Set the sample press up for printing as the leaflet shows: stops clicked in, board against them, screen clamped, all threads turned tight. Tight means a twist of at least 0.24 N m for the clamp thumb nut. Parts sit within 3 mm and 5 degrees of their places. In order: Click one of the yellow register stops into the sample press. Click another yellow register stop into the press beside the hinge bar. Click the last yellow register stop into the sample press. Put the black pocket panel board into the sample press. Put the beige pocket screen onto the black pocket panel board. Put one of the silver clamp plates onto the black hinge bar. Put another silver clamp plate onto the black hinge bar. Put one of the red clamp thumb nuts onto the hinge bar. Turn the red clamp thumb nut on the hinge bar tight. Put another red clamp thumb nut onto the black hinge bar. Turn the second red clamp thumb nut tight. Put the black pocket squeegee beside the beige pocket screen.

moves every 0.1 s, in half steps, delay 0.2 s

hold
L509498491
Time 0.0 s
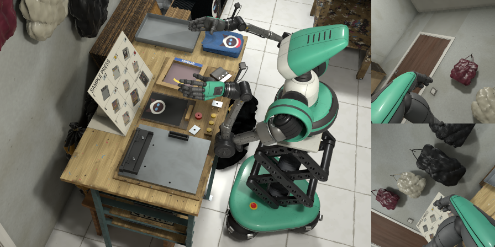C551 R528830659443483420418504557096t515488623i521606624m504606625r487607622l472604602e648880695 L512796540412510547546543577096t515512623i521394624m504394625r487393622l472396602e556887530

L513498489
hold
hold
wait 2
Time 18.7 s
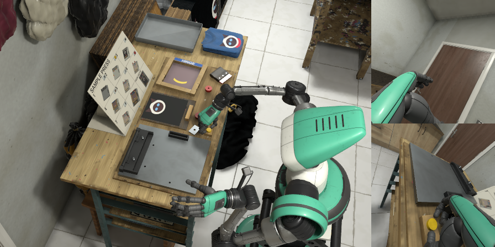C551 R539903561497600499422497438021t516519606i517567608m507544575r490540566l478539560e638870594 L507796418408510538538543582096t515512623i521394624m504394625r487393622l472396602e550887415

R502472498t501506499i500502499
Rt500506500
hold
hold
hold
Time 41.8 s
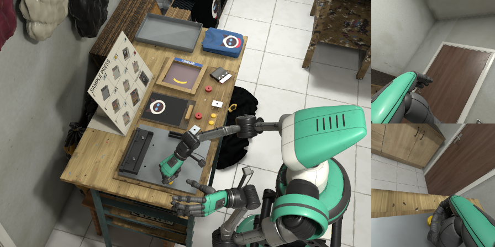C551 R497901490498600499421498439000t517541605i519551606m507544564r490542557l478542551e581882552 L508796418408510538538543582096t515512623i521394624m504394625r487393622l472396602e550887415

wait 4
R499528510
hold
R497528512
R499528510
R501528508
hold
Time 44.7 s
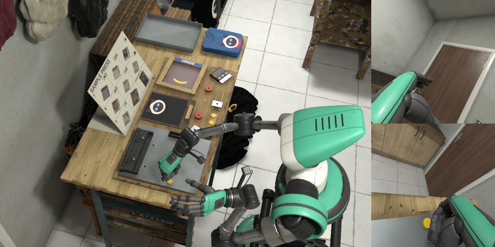C551 R497895491500600500421500439000t517541606i519550607m507545563r490543556l478542551e578878552 L507796419408510538538543582096t515512623i521394624m504394625r487393622l472396602e550887415

R500518502t503514491i503487491m500501498r500501498l500501498
R500532500t502509494i502492494m500501497
R500532500t501504497i501496497r500501498
R500522502t501500499i501500500r499501499
R502518502m500499503r500499502l501499502
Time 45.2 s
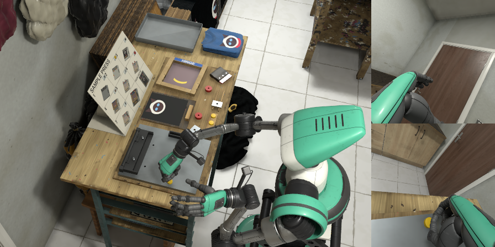C551 R497897491500600500421500439000t517541606i519550607m507545562r490543555l478542550e579879552 L507796419408510538538543582096t515512623i521394624m504394625r487393622l472396602e550887415

R504520502t500500499m500499505r500498504l501498503
R504524504t501507496i501494496m499499506r500498505l501498504
R504530506t502514492i502488492m500499503r500499502
R504528504t503517490i502486491m499500500r500501500l500501500
Ri500487493m500501498r500501498
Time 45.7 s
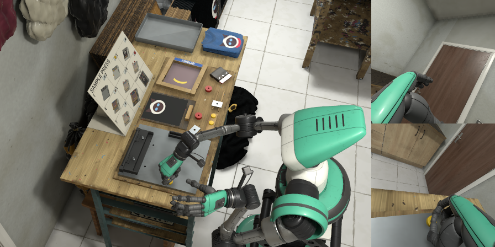C551 R497901490499600500421499439000t517540605i521550606m507545564r490542557l478541552e580881552 L507796419408510538538543582096t515512623i521394624m504394625r487393622l472396602e550887415

Rt504517491i503485491m500501498l500501498
Rt504517490i503485490m500500498r500501498
Rt504518490i503484490
R500522506m500500499
R502522504
hold
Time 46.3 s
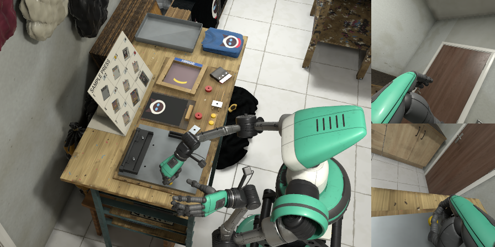C551 R498902490499600499421498438000t516540604i520550606m506545563r490543556l478542551e581881552 L508796418408510538538543582096t515512623i521394624m504394625r487393622l472396602e550887415

R500522506t504514492i503488492m500501498r499501498l500501498
Rt503509495i502492495m500501497
R498522506t502504498i501497498r500501498
Rt502500501i501500501
Ri500500501m500499503r500499502l501499502
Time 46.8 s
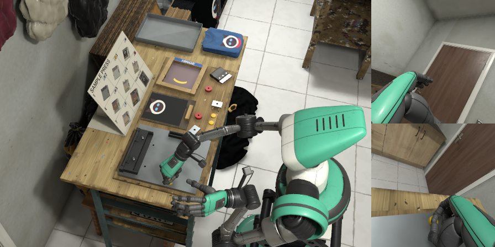C551 R498902490499600499421498438000t516540604i520550606m506546561r490544555l478543549e581882552 L508796418408510538538543582096t515512623i521394624m504394625r487393622l472396602e550887415

R500516504t501500501m500499505r500498504l501498503
R500500502t502507497i501494498m500499506r500498505l501498504
R498480500t503514492i503488493m500499503r500499502
R498460498t503517489i502485490m500499500l501500500
R500450500t503517489i500487491m500500498r500501498l500501499
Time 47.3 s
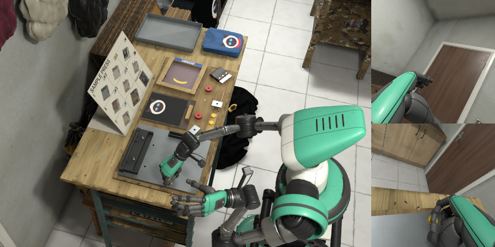C551 R498902491500600500421500439000t517540605i521550606m506545565r490542558l478541552e581881552 L508796418408510538538543582096t515512623i521394624m504394625r487393622l472396602e550887415

R504468500i503485489m500501498l500501498
Rt505517489m500501498r500501498
Ri504484488
R498500500
Rt504513491i503488491m500501497r499501498l500501498
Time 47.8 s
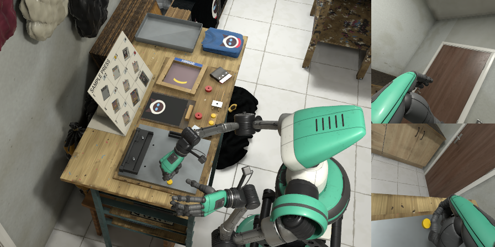C551 R498894491500600500421500439000t515541605i520550607m506545564r490543557l478541551e579878552 L507796419408510538538543582096t515512623i521394624m504394625r487393622l472396602e550887415

Rt503508495i502493495 B505500500
Rt503503498i501497498r500501498 B512501500
Rt502499500i500501500 B520501499
Rm500499503r500499501l501499502 B527502499
Ri500501500m500498505r500498503l501499503 B532502499
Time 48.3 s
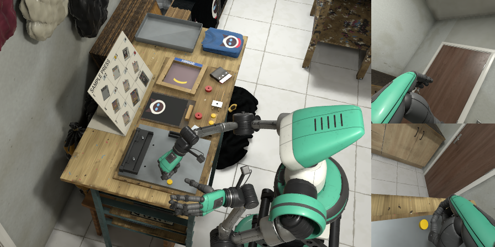C551 R495893491499600500421500439000t515540605i520550607m506546560r490544554l478542549e576878552 L505795419408509538538543582096t515512623i521394624m504394625r487393622l472396602e548887415

Rm500499505r500498504l501499504 B533502499
Rt501501499m500499504r500499504l501499503 B531501499
Rt501504498i501496498m500500503l501499503 B527501500
Rt502511493i502490493l500499501 B521501500
Rt503513492i503489492m500501498r500501498l500501498 B513501500
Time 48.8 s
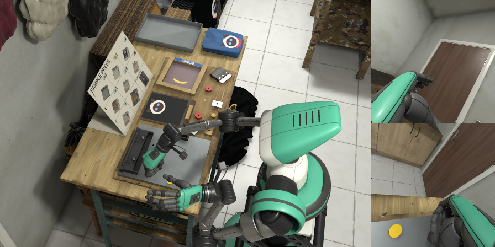C551 R478894495500600500421500439000t517539605i520552607m506544567r490542559l479541554e561878556 L487796423408510538538543582096t515512623i521394624m504394625r487393622l472396602e532887419

Rt502508495i502493495m500500497l500501498
Rt501502498i501498499m500500497r500501497l500501498
Rt501499500i501501501m500500497r500501498l500501498
Rm500500499r500500499l500500499
Rm500500502r500499502l501499501
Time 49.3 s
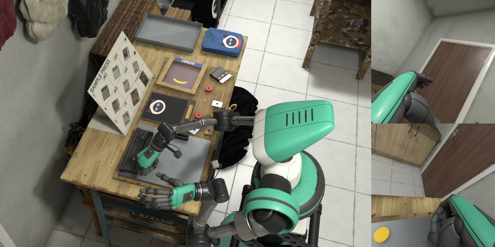C551 R474894496500600500421500439000t516540605i520550606m507544564r490543557l478541552e555878557 L484796424408510538538543582096t515512623i521394624m504394625r487393622l472396602e526887420

Rt501502499i500499499m500500504r500499503l501499503
Rt502509495i502492494m500500503
Rt503516490i503486489m500500501l500500501
Rt502514491i503488491m500500497r500501497l500501498
Rt501509495i502493496r500501497
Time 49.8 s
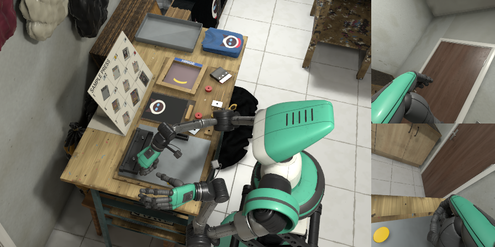C551 R474894496500600500421500439000t517540605i519550606m507544567r490542559l479541554e555878557 L483796424408510538538543582096t515512623i521394624m504394625r487393622l472396602e526887420

R500500502t501505497i502496498
R517496517499500510500t501501498i501501499m500500501r500499501l501499501
R537492537496500524500t500491500i499512502m500499505r499500503l500500503
R552492552493500533500t499483502i498520503m500501507r500499504l500499504
R559492560493500535500t499483503i498520502m500500506r500497505l501498504
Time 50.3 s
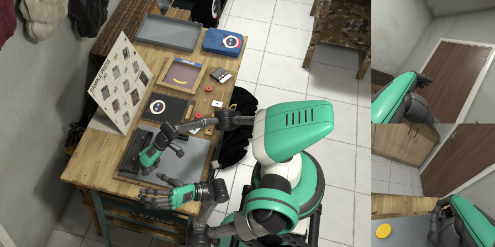C551 R476894498495600500421496439000t517540604i521551606m507544565r490542558l479541552e557879559 L483796424408510538538543582096t515512623i521394624m504394625r487393622l472396602e526887420

R565490565495500533500t500489502i498511500m500500506r500497504l501498504
R572490573499500532500t500496500r500498503
R574490576502500528500r500500502l500500502
R574492578504500520500i499499500
R572492578505500512500r500501501l500500501
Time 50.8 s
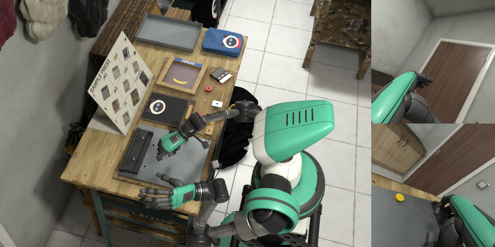C551 R492891515464593496426469440021t517522607i518572608m507544574r490539564l479539558e582888579 L483796424408510538538543582096t515512623i521394624m504394625r487393622l472396602e526887420

R572494578506502506500t500501500r500501501
R570494579508502501500
R568494579508502497500i500499500r500500501
R558496568508502495500t500501500
R544498549506502496500
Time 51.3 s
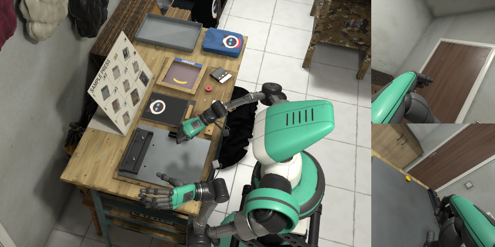C551 R511888536455589502429466439020t517522606i517571608m507544575r490540566l479539559e613876597 L483796424408510538538543582096t515512623i521394624m504394625r487393622l472396602e526887420

R533498537504500494500e541318505
R531498534504500494500e531332485
R536496543503502492500e534366469
R544500553503502484500e541408467
R547498560502502480500e546448470
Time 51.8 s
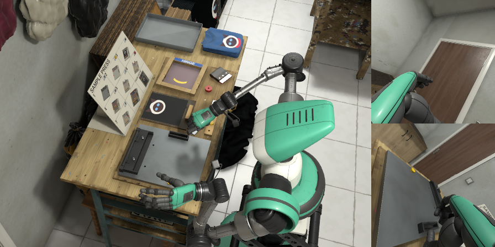C551 R522888548459591507427472438019t517523606i517571608m507544575r490540566l479539559e629833601 L483796424408510538538543582096t515512623i521394624m504394625r487393622l472396602e526887420

R551500566498502474500e549490480
R554500568493500468500e545512488
R553502564489496465500e530516494
R551508558487496463500
R538522543490498471500
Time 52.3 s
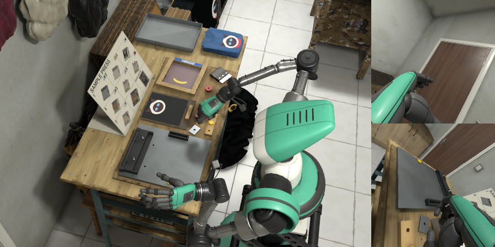C551 R536888564480598505422487439019t517523606i517571608m507544575r490540566l479539559e642821594 L483796424408510538538543582096t515512623i521394624m504394625r487393622l472396602e526887420

R522538524493498483500
R511534509497498490500
R504516502
hold
hold
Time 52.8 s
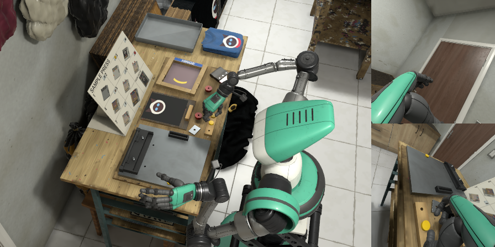C551 R544894572497600498421496439019t517523606i517571608m507544575r490540566l479539559e643824594 L483796424408510538538543582096t515512623i521394624m504394625r487393622l472396602e526887420

R498524498
R496546496500498500500
R496546496
R498534498t500502500i500497500
R500520498t501504500i501495500
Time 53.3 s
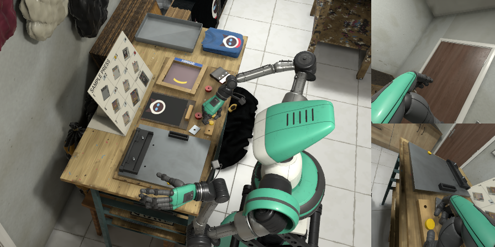C551 R543899572498600498421497438019t517523606i517571608m507544575r490540566l479539559e641826596 L483796424408510538538543582096t515512623i521394624m504394625r487393622l472396602e526887420

Ri501495500
Rt501504501i501495500
Ri500495500
Rt501503501i500495501
Ri500501500
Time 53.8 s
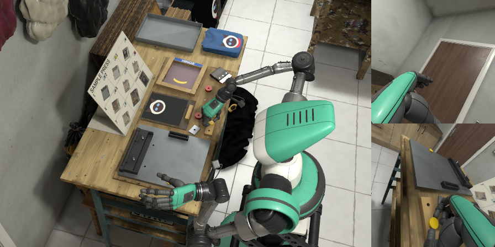C551 R543903571497600498422497438013t517526606i518564607m507544575r490540566l479539559e639827597 L484796424408510538538543582096t515512623i521394624m504394625r487393622l472396602e526887420

Rt500501500i500499499m500500499
Rt500503499i500496498m500500497r500501498l500500498
Rt500505498i501493497r500500497l501500497
Rm500500497r500500497
Ri501492498m500500497r500500497l501501497
R500496500m500500497r500500497
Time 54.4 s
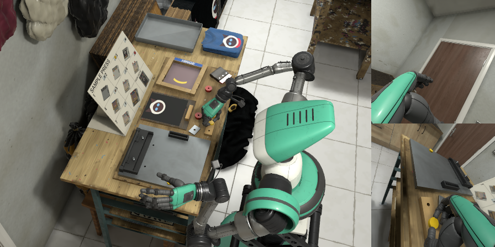C551 R543903572497600498422497438010t517529605i518563607m507544572r490540564l479539558e639827597 L484796424408510538538543582096t515512623i521394624m504394625r487393622l472396602e526887420

R500486500m500500497r500500497l500500498
R500478500t501505498i502492496m500500497r500500497l500500498
R500472498
R500466498m500500497r500501497l500501498
R500458500
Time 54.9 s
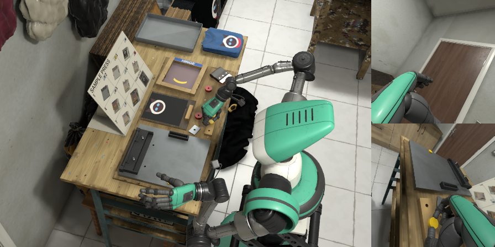C551 R543901572498600498422497438009t517529606i518563608m507544568r490540560l479540554e640826596 L483796424408510538538543582096t515512623i521394624m504394625r487393622l472396602e526887420

R500440502m500500497
R500420502t499505497m500501498r499501499l500501499
R500408500
R500404500e509486491
R498402500r500501499e506488494
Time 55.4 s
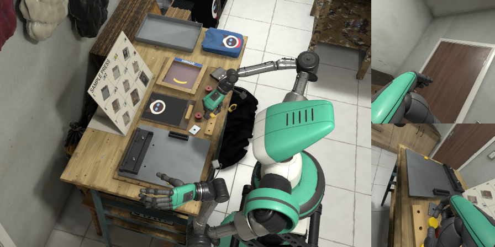C551 R543887572497600498422497438010t518529606i518563608m507544563r490541557l479541552e643824594 L483796424408510538538543582096t515512623i521394624m504394625r487393622l472396602e526887420

R498406502
R500424502
R500446500
R500472500
hold
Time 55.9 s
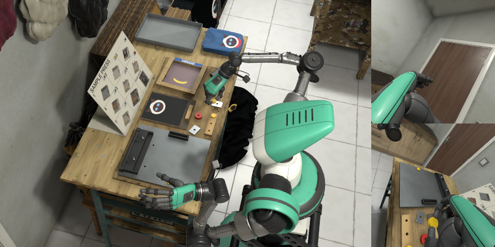C551 R543862572497600498422497438010t517529606i518563608m507545563r490542556l478541551e644822593 L483796424408510538538543582096t515512623i521394624m504394625r487393622l472396602e526887420

hold
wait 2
R498498502
R494496504
R489496509
R485496511e481522516
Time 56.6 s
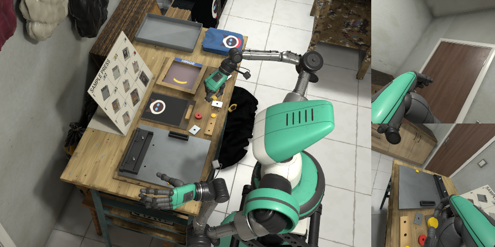C551 R543859572497600498422497438010t517529606i518563608m507545563r490542556l478541551e644822593 L483796424408510538538543582096t515512623i521394624m504394625r487393622l472396602e526887420

R483496511e476538522
R479494514e470542522
R479494514500498500500e466548523
R479496514e462552521
R475496514e456562522
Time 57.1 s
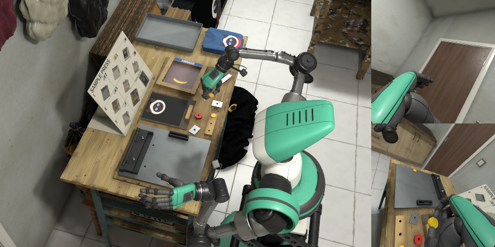C551 R539858575497600498422496438010t517529606i518563608m507545563r490542556l478541551e638829598 L483796424408510538538543582096t515512623i521394624m504394625r487393622l472396602e526887420

R473500514500498500500
R465498517e437566515
R457502515502496500500e429556510
R447502512502494500500e422540504
R434506507502492500500e422522500
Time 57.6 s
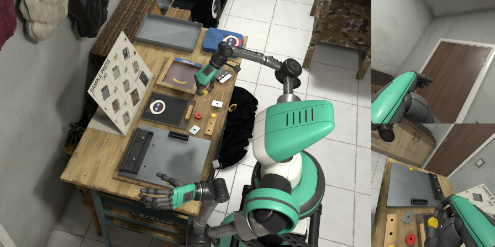C551 R532857579497600497423496437010t517529606i518563608m507545563r490542556l478541551e625845603 L483796424408510538538543582096t515512623i521394624m504394625r487393622l472396602e526887420

R421510496500490500500e415512495
R402516482502486500500e397504486
R387518461502480502500e384498475
R385518437502478502500e383490465
R391514418500476502500e390486457
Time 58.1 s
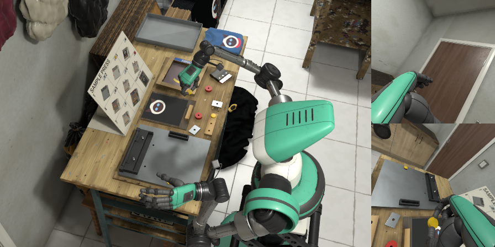C551 R516859580498600497427496431010t517529606i518563608m507545563r490542556l478541551e601851602 L483796424408510538538543582096t515512623i521394624m504394625r487393622l472396602e526887420

R400508408500476502500e393484446
R412504399500476502500e401486438
R423502392500476502500e410484433
R435500391500476502500e422482430
R445496390500478502500e434480429
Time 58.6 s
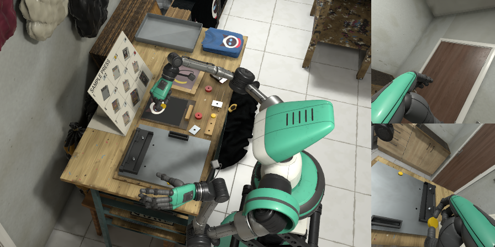C551 R485863558499600497446497416010t517529606i518563608m507545563r490542556l478541551e571847589 L483796424408510538538543582096t515512623i521394624m504394625r487393622l472396602e526887420

R455492393500480504500
R466492398500480502500
R474492406500482502500
R481490413500484502500
R486492425500486502500
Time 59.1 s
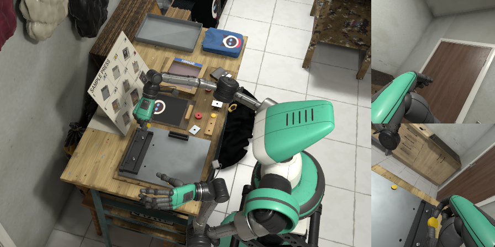C551 R472862533499600497462497407010t517529606i518563608m507545563r490542556l478541551e553842569 L483796424408510538538543582096t515512623i521394624m504394625r487393622l472396602e526887420

R491492437500488500500
R496492446500492500500
R499492458498494502500
R500494472498496502500
R499496486
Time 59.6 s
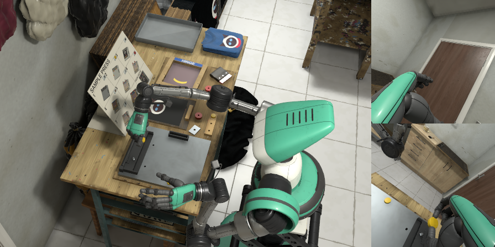C551 R467860511500600497476497403010t517529606i518563608m507545563r490542556l478541551e546839554 L483796424408510538538543582096t515512623i521394624m504394625r487393622l472396602e526887420

R500498496500498500500
hold
hold
R500528498e503512512
R500560498e506530522
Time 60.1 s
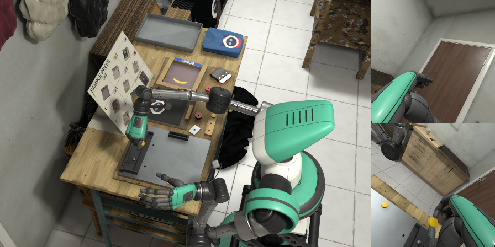C551 R467859507499600497478496402010t517529606i518563608m507545563r490542556l478541551e545838551 L483796424408510538538543582096t515512623i521394624m504394625r487393622l472396602e526887420

R500584502
R502594502
R502600500
R502596498
R500582500
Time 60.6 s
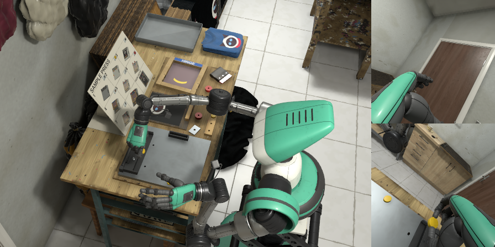C551 R467875507499600497478497402010t517529606i518563608m507545563r490542556l478541551e546847556 L483796424408510538538543582096t515512623i521394624m504394625r487393622l472396602e526887420

R500566500
R502538500
hold
hold
hold
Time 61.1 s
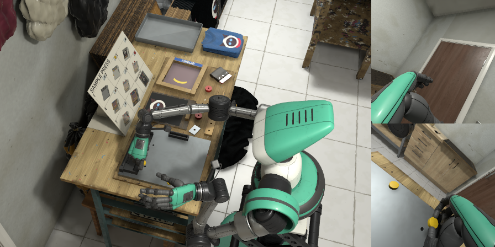C551 R467895507499600497478497403010t517529606i518563608m507545563r490542556l478541551e548857557 L483796424408510538538543582096t515512623i521394624m504394625r487393622l472396602e526887420

hold
hold
R504512506502500502500e505500510
R509524509504500502500e509506517
R509522509
R504516504
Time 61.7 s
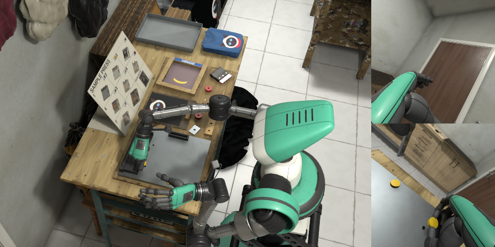C551 R468896507498600498478498402010t517529606i518563608m507545563r490542556l478541551e548857558 L483796424408510538538543582096t515512623i521394624m504394625r487393622l472396602e526887420

R500508500
R500508498
R500508500
R500510500
hold
